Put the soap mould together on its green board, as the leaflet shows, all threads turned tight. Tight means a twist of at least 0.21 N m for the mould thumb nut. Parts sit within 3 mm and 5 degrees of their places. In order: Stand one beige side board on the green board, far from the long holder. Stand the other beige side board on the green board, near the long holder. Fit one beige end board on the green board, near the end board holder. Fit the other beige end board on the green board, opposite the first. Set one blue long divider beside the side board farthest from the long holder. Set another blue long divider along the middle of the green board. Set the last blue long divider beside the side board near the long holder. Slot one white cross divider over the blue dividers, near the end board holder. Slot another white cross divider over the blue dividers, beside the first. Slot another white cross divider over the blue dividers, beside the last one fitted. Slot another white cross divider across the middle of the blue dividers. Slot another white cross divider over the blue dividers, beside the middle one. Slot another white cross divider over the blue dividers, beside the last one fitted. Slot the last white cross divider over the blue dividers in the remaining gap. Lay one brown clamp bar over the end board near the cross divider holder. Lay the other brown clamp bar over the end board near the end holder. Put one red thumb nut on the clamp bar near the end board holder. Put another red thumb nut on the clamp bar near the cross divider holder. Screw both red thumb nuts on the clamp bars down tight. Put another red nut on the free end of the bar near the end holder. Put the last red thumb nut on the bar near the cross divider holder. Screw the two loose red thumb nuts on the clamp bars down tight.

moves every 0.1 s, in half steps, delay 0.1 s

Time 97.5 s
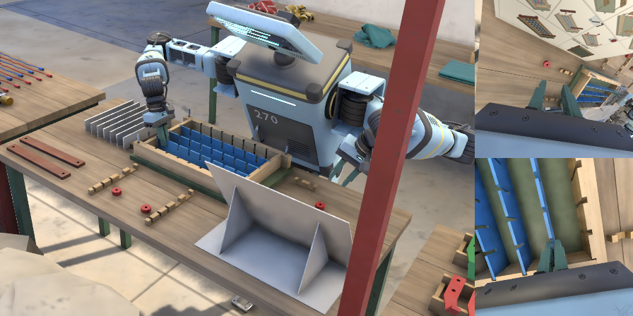C531 R448732657520597486442500418004e433669741 L580691546464590524417457535030e666667564

R500508500500500500500
hold
R500502500
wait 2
R500502500502500502517
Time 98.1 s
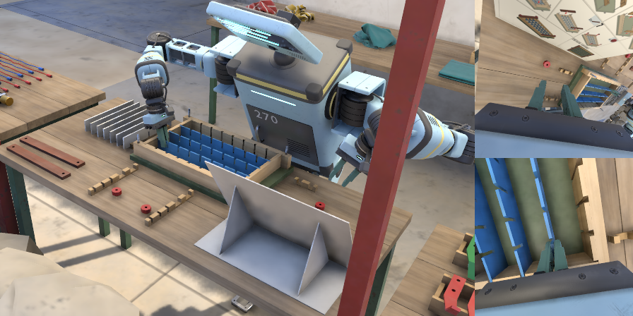C531 R448733657521597485442500418004e433669741 L580691547464590524417457535030e666667564

hold
hold
hold
R500494500
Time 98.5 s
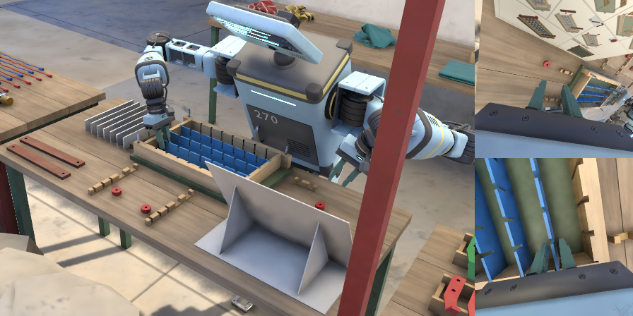C531 R448733657520597486442500418021e433670740 L580691546464590524417457535030e666667564

R500480500
R500464500
R500452500498500500500
R500452500498500498500
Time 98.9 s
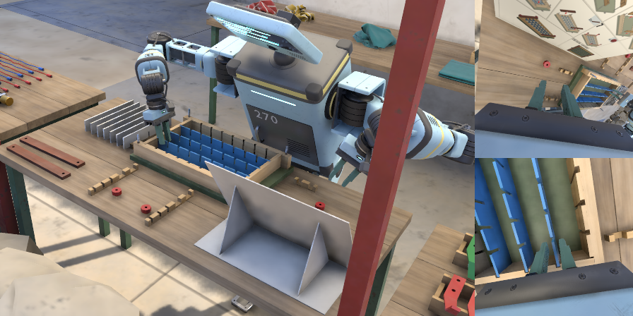C531 R448728657520597486442500418021e433669741 L580691546464590524417457535030e666667564

R500464500
R500478500
R500490500
hold
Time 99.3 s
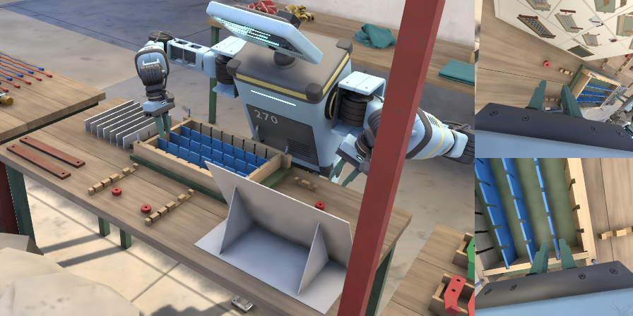C531 R448721657521597485442500418021e434668742 L580691546464590524417457535030e666667564

hold
hold
B499499500
B498494500
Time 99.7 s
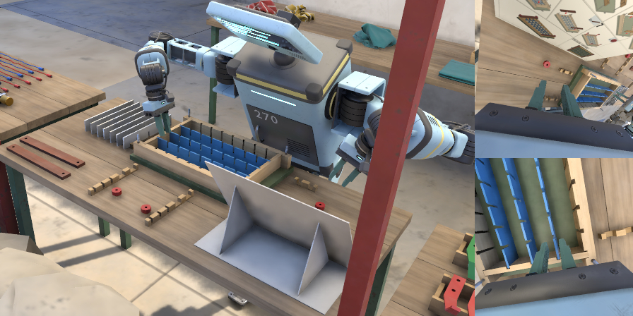C531 R448721657521597485442500418021e434668742 L580691546464590524417457535030e666667564

B495488500
B492482500
B489477500
B488473500
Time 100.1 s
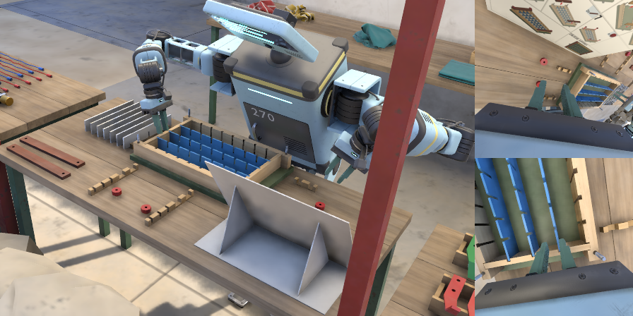C531 R445721662521597485442500418021e431668746 L577691552464590524417457535030e663667569

B486469500
B485467500
B485466500
B485466500
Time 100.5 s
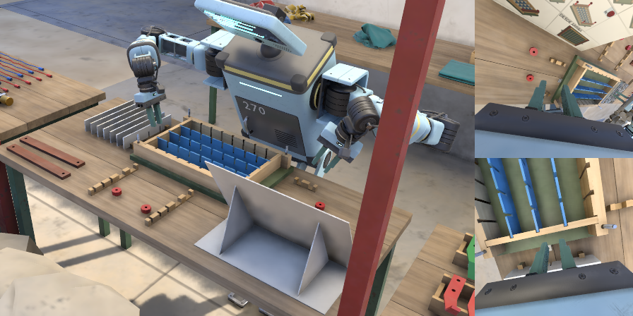C531 R437721675521597485442500418021e424668758 L569691565464590524417457535030e656667581

B486467500
B487470500
B488474500
B490478500
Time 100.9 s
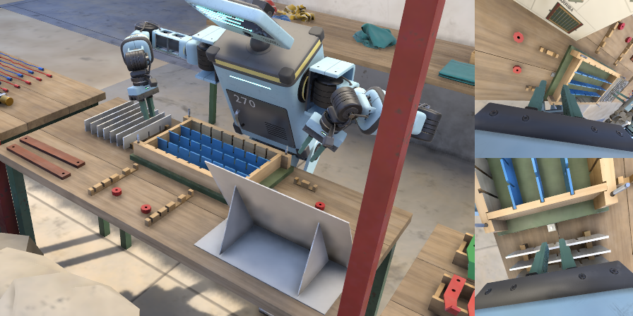C531 R428721689521597485442500418021e415668772 L561690578464590524416458535030e648667595

B492483500
B495490500
B498496500
hold
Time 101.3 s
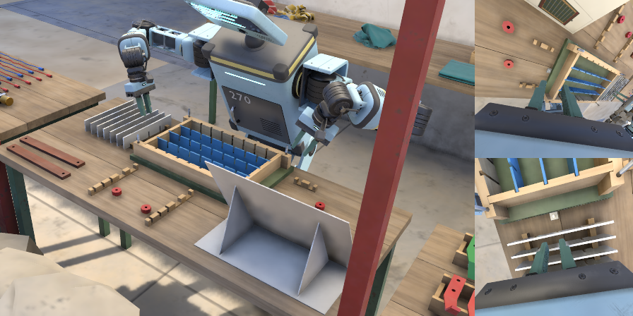C531 R425721695521597485442500418021e411668780 L557690585464590524416458535030e643667602

hold
hold
hold
R498502498500510502497
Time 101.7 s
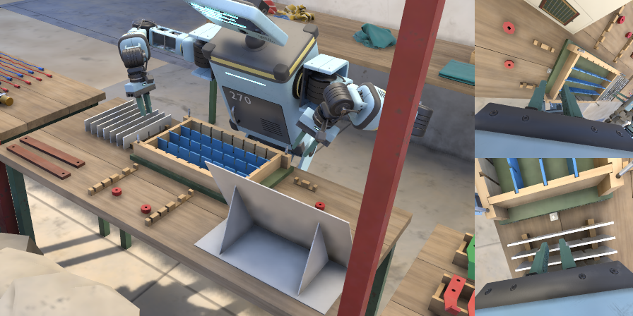C531 R425721695521597485442500418021e411668779 L558691584464590524417457535030e643667602

R498502494502522502500
R498504490504536504500
R496506486506546506500
R494506486508554506500
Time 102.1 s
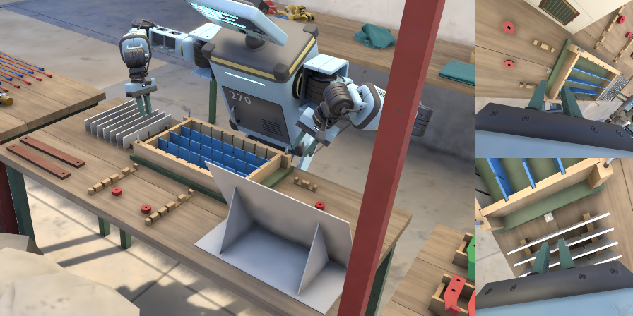C531 R425722693515597483427500432018e411668779 L558691584464590524417457535030e643667602

R494506486508556506500
R496506486508556504500
R496506486508558504500
R496506488510558502500
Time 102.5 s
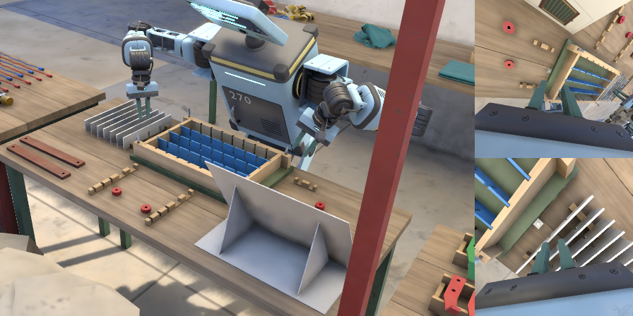C531 R423723690503599486403500474018e407669773 L558691584464590524417457535030e643667602

R496506488510558502500
R496506488510558500500
R498506488510556500500
R498506488510556498500
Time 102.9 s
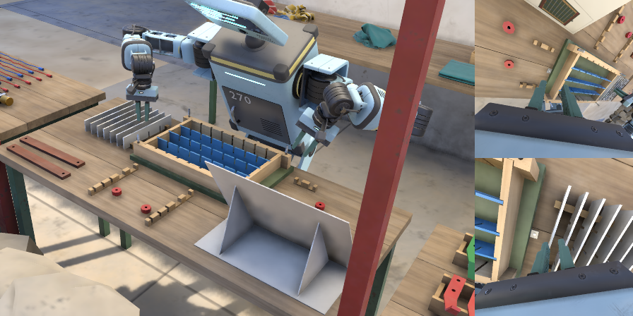C531 R423724687499600492401500512018e404671767 L558691584464590524417457535030e643667602

R498506488508554498500e487502466
R500504490508546498500e489500472
R500502492506538498500e492500480
R500504496504528498500
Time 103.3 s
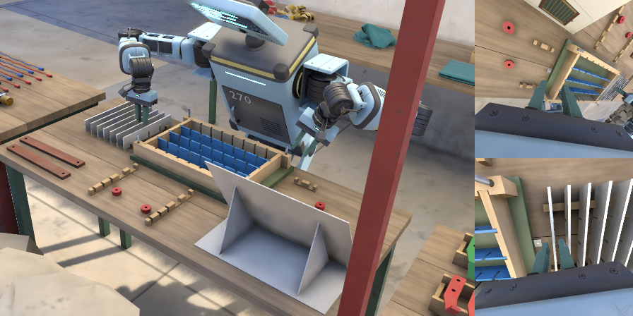C531 R422725685499600499412499548018e401672759 L558690584464590524417457535030e643667602

R500502496502518498500
hold
hold
hold
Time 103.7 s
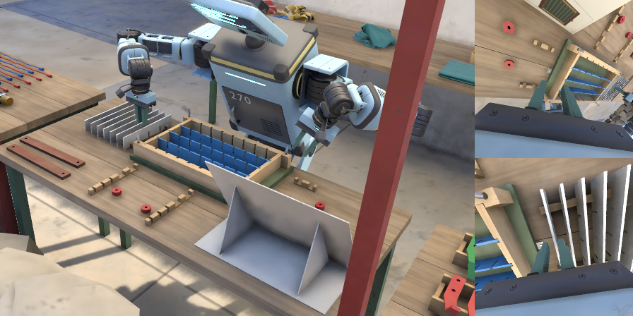C531 R422726684500600500418500558018e400672757 L558691584464590524417457535030e643667602

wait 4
R500514502
R498530504
R498538502
R500540500
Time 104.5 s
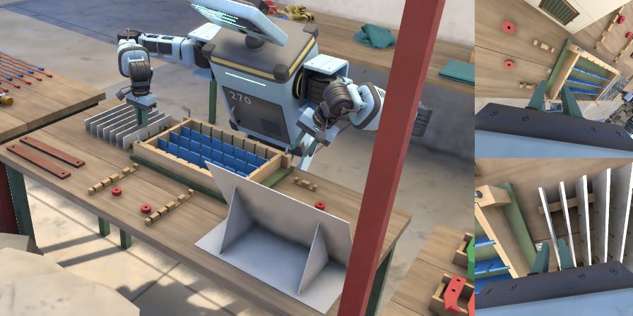C531 R422729684500600500418500558018e400673758 L558691584464590524417457535030e643667602

R502534500
R500524502
R500512500
R500504500
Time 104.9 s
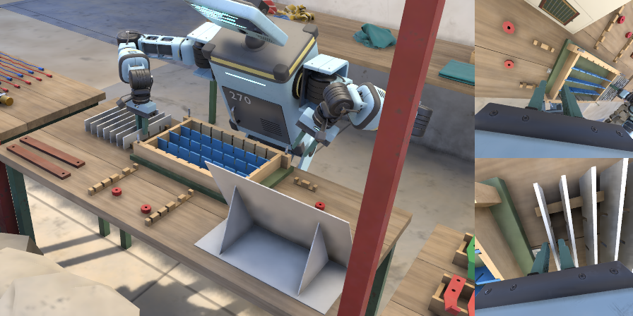C531 R422736685500600500418500558018e400675758 L558691584464590524417457535030e643667602

hold
R500500500500500500482
hold
hold
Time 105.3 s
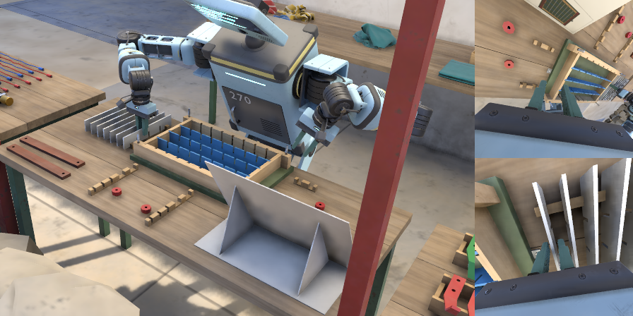C531 R422737685500600500418500558005e400675758 L558691584464590524417457535030e643667602

hold
R500496500
R500480500
R500460500
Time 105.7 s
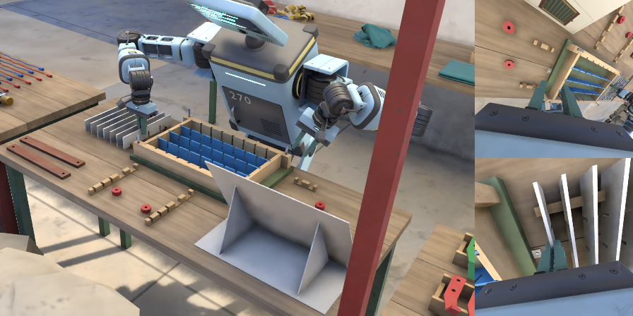C531 R422736685500600500418500558004e400675758 L558691584464590524417457535030e643667602

R502446498
R502438498
R508436494
R514438490
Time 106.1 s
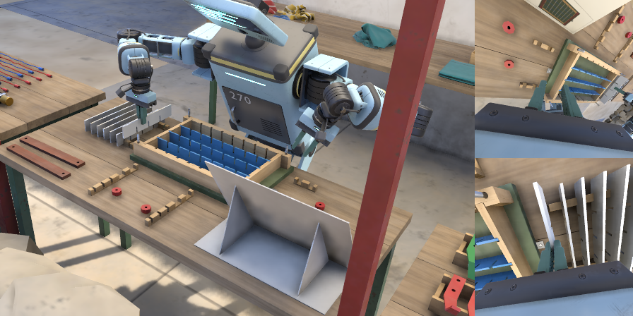C531 R423722684500600500418500558004e400672757 L558691584464590524417457535030e643667602

R520442484
R528448479e489482458
R539458473e489478444
R551466465e486486432
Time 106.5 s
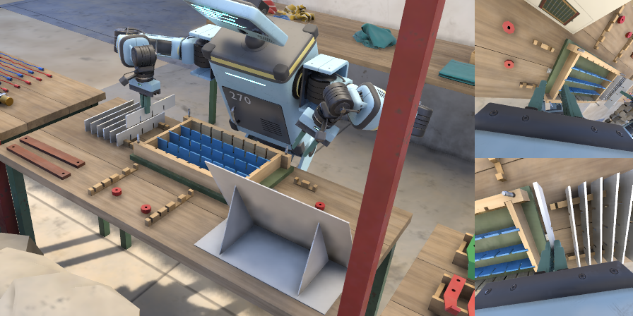C531 R428711680500600500418500558004e398669751 L558691584464590524417457535030e643667602

R565476452e488488408
R577486444
R585494440
R587498438
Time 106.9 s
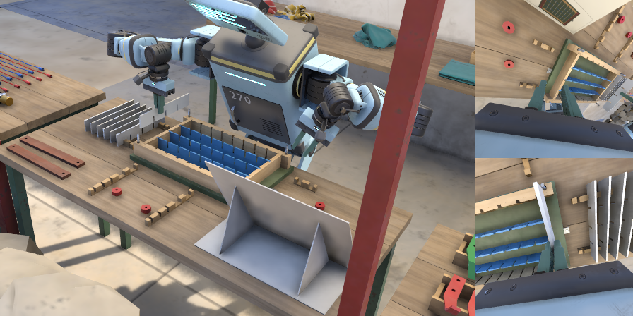C531 R443707669500600500418500558004e396666732 L558691584464590524416458535030e643667602

R587498438500502500500
R587500440
R587500440e539486389
R587500440e548486395
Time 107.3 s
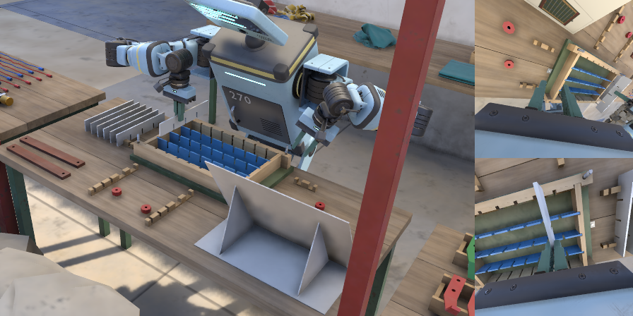C531 R462707656499600500419499559004e401665704 L558691584464590524416458535030e643667602

R587498440e554490401
R585500438e562492407
R585500438e566492414
R587500440e572490420
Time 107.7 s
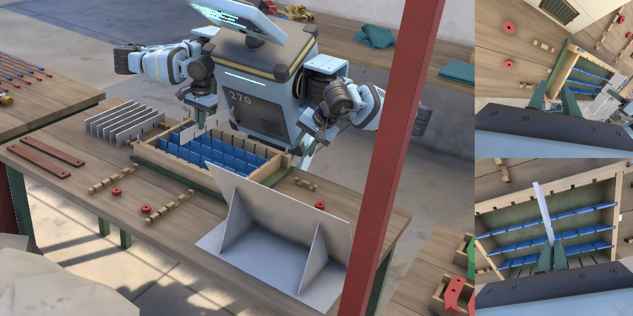C531 R482706642500600500419499558004e413662681 L558690584464590524417458535030e643667602

R587500440
R583500440
R575502446
R563506455
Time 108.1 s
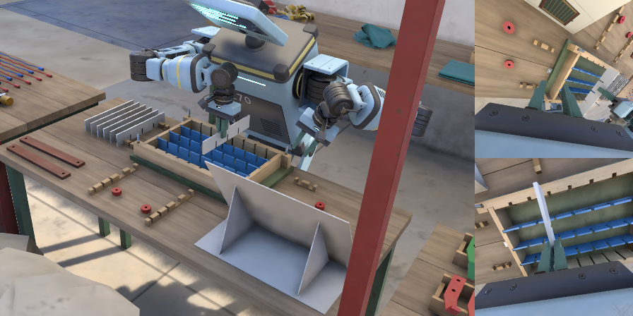C531 R502707628500600501419499559004e435660662 L558691584464590524417458535030e643667602

R549510465
R537512473
R531516477
R528522479
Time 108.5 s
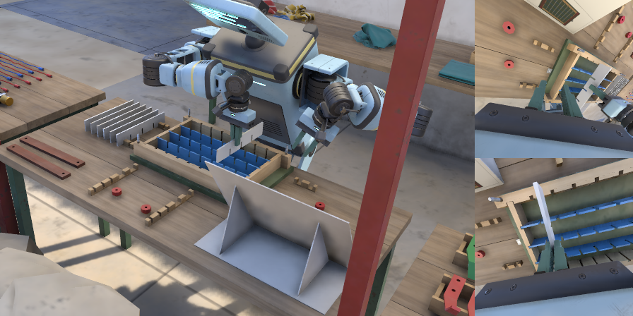C531 R511709622500600500419500558004e442661657 L558691584464590524417458535030e643667602

R524528481
R520532486
R512532492
R506528496
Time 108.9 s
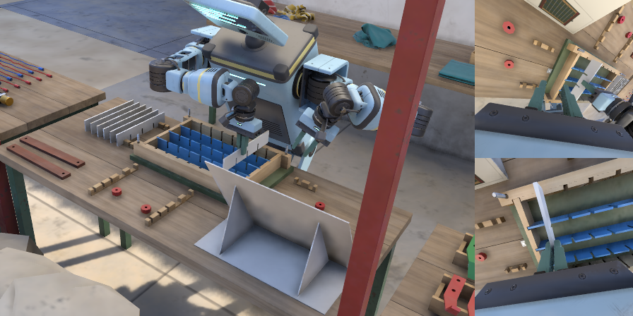C531 R516716618500600500419500558004e449665654 L558691584464590524417457535030e643667602

R502516500
hold
hold
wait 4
R500502500
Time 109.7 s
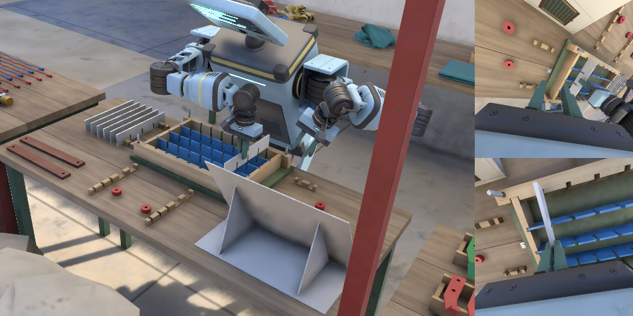C531 R516718618500600500419500558004e449666654 L558691584464590524417457535030e643667602

R500506500
R500510500
R500512502
R500512502
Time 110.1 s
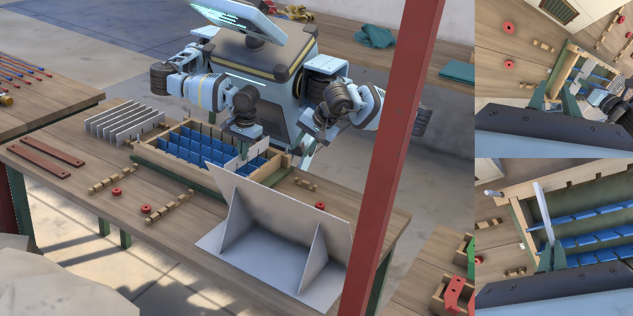C531 R516720618500600500419500558004e449667654 L558691584464590524417457535030e643667602

R500510500
R500510500
R500512500
R500512500
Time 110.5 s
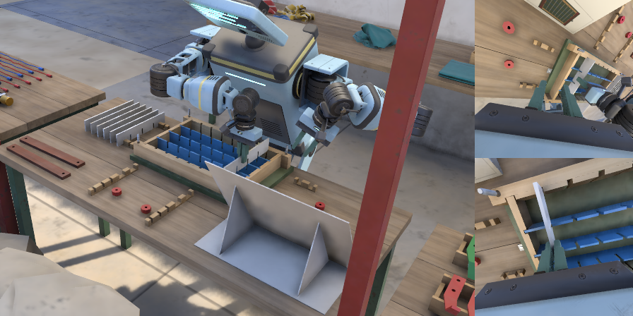C531 R516723618500600500419500558004e449668654 L558691584464590524417457535030e643667602

R500510500
R500510500
R500510500
R500510500
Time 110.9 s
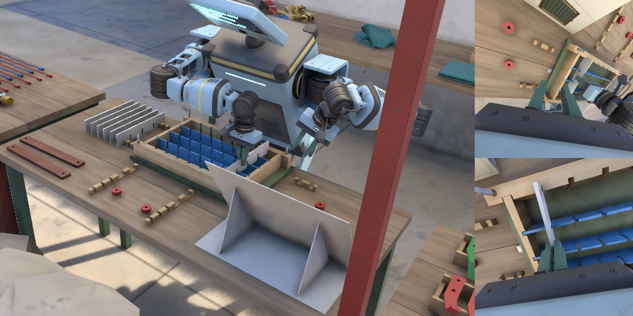C531 R516725618500600500419500558004e449670654 L558691584464590524417457535030e643667602

R500512500
R500512500
R500510500
R500510500
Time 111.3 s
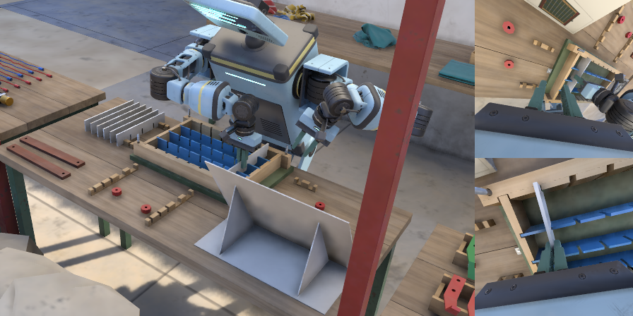C531 R516728618500600500419500558004e449671654 L558691584464590524417457535030e643667602

R500510500
R500510500
R500512500
R500512500
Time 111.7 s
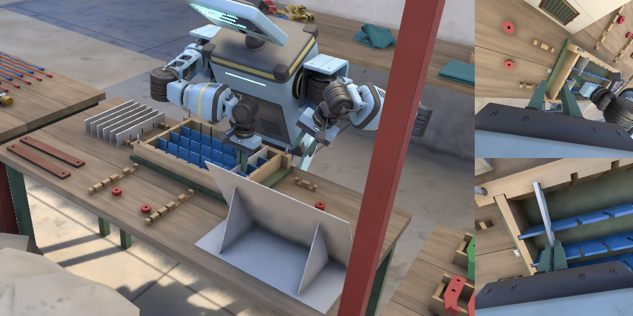C531 R516730618500600500419500558004e449672654 L558691584464590524417457535030e643667602

R500510500
R500510500
R500510500
R500510500
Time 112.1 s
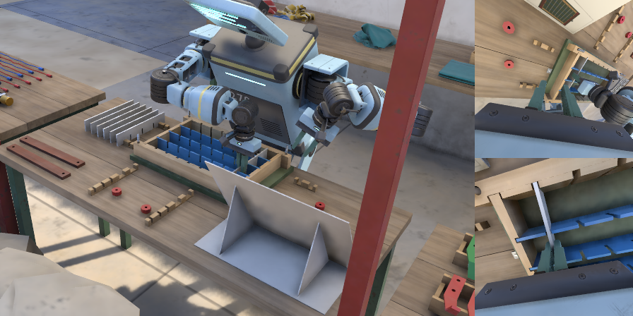C531 R516733618500600500419500558004e449674654 L558691584464590524417457535030e643667602

hold
hold
R500500500
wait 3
R500500500500500500517
hold
hold
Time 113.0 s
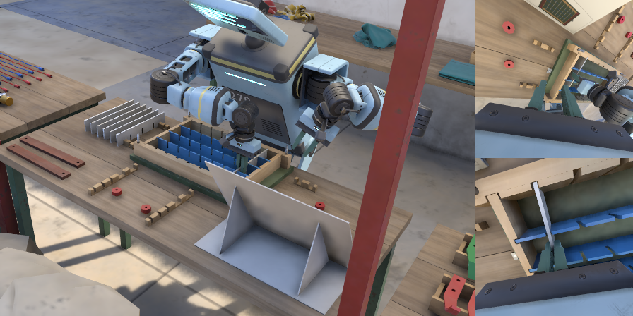C531 R516733618500600500419500558005e449674654 L558691584464590524417457535030e643667602

hold
R500496500
R500478500
R496460502500500500497
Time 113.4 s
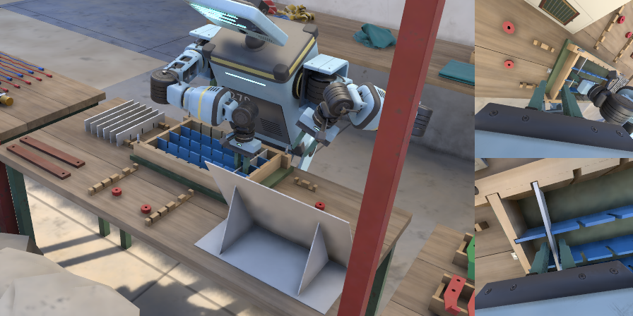C531 R516733618500600500419500558021e449674654 L558691584464590524417457535030e643667602

R478450517
R455454533
R427474550
R407492564
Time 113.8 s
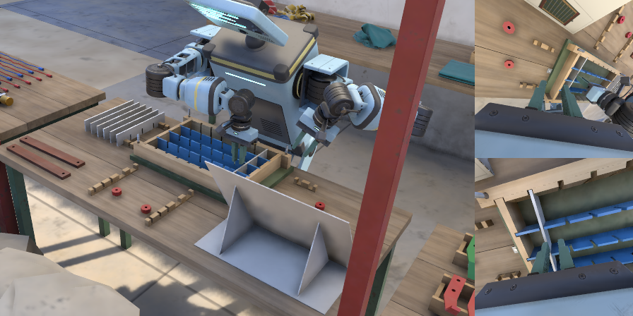C531 R511723621500600500419500558018e443669656 L558691584464590524417457535030e643667602

R400500570
R400502570
R402502570
R402502570
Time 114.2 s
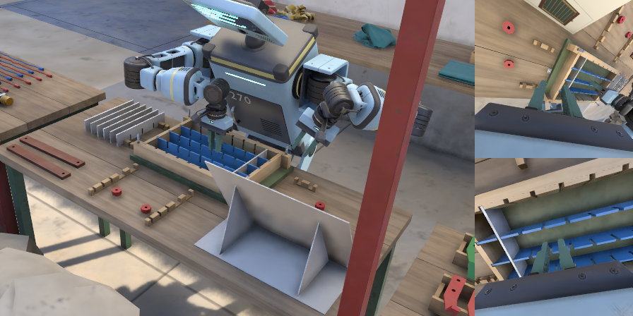C531 R490722636500600499419500558018e422669671 L558691584464590524417457535030e643667602

R400500572e422498608
R400500572e431496618
R400500570e441498625
R402502570e453500631
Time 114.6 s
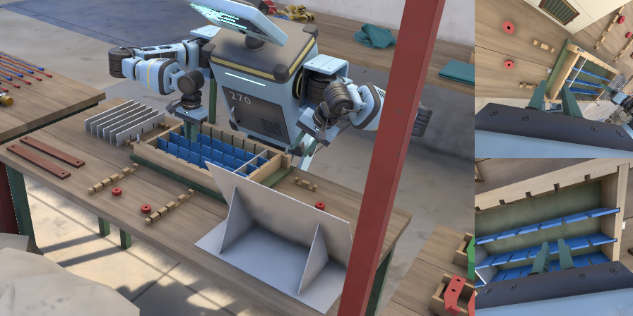C531 R468722652500600499419500558018e404669695 L558691584464590524417457535030e643667602

R402502570e463502641
R400500568e479502641
R400500568e493502640
R402500570e505502640
